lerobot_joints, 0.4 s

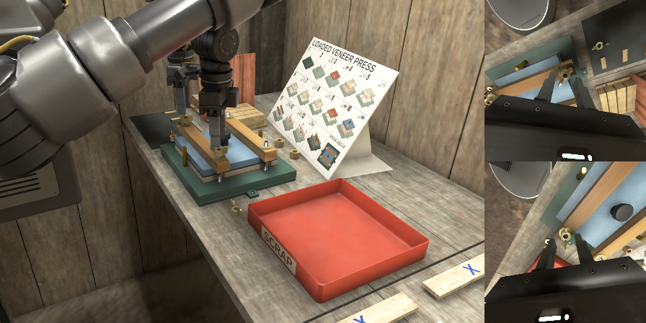R joints 116 3 -107 109 -67 19 56, 440 -23 114, 0 0 -100, 64 77 0, 36. L joints 124 25 -121 123 -61 17 -33, 446 191 115, 1 1 -100, 59 81 1, 36. Torso joints 678. Base. Camera 95 -754 488, 43 77 -47, 87 -49 0
{"right_j1.pos": 115.8, "right_j2.pos": 3.3, "right_j3.pos": -106.9, "right_j4.pos": 108.8, "right_j5.pos": -67.1, "right_j6.pos": 19.3, "right_j7.pos": 55.5, "right_grip.pos": 33, "left_j1.pos": 123.6, "left_j2.pos": 25.4, "left_j3.pos": -121.1, "left_j4.pos": 123.1, "left_j5.pos": -61.3, "left_j6.pos": 16.9, "left_j7.pos": -32.6, "left_grip.pos": 33, "t1.pos": 677.6, "forward.pos": 0.0, "left.pos": 0.0, "turn_left.pos": 0.0}

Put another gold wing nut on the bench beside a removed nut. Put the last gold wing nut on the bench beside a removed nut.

{"right_j1.pos": 112.6, "right_j2.pos": 3.4, "right_j3.pos": -108.6, "right_j4.pos": 109.3, "right_j5.pos": -66.2, "right_j6.pos": 15.6, "right_j7.pos": 55.4, "right_grip.pos": 0, "left_j1.pos": 119.9, "left_j2.pos": 24.8, "left_j3.pos": -121.8, "left_j4.pos": 123.0, "left_j5.pos": -60.4, "left_j6.pos": 12.8, "left_j7.pos": -32.0, "left_grip.pos": 0, "t1.pos": 677.8, "forward.pos": 0.1, "left.pos": 0.0, "turn_left.pos": 0.0}
